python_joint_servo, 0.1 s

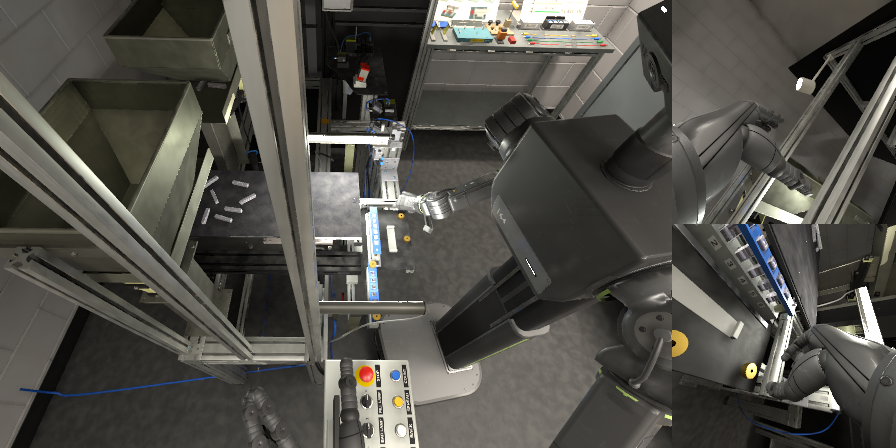R joints -54 13 4 121 -41 -57 49, 152 -383 898, -24 -44 -87, 87 -49 1, 22, tips 13 15 104, 12 63 105, 5 37 62, -8 34 55, -18 33 50. L joints 30 35 0 109 103 -34 32, 547 194 1457, 15 -98 13, -88 -19 -43, 81, tips 13 10 103, 18 -89 104, 3 -89 105, -11 -90 102, -24 -88 86. Torso joints 937. Base. Camera 533 235 1793, -11 -55 -83, -99 17 2
right.servo_j([-0.936, 0.226, 0.062, 2.105, -0.708, -1.002, 0.848])
right.gripper.move(0.022)
right.move_thumb(0.013, 0.015, 0.104)
right.move_index(0.012, 0.063, 0.105)
right.move_middle(0.005, 0.037, 0.062)
right.move_ring(-0.008, 0.034, 0.055)
right.move_little(-0.018, 0.033, 0.050)
left.servo_j([0.520, 0.612, -0.007, 1.898, 1.791, -0.591, 0.562])
left.gripper.move(0.081)
left.move_thumb(0.013, 0.010, 0.103)
left.move_index(0.018, -0.089, 0.104)
left.move_middle(0.003, -0.089, 0.105)
left.move_ring(-0.011, -0.090, 0.102)
left.move_little(-0.024, -0.088, 0.086)
torso.move(0.937)
base.move(0.000, 0.000, 0.000)

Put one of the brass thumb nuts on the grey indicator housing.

right.servo_j([-0.905, 0.238, 0.037, 2.014, -0.744, -0.976, 0.915])
right.move_thumb(0.013, 0.016, 0.104)
right.move_ring(-0.008, 0.034, 0.056)
